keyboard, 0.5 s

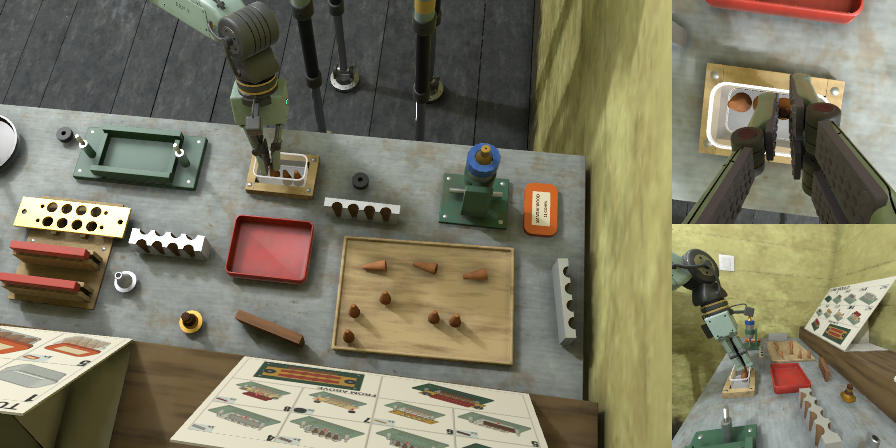R -198 1051 577, -1 92 -38, -100 0 2, 7. Camera 1130, -7 92 40, 100 8 0

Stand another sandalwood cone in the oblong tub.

> f16 s1 x2
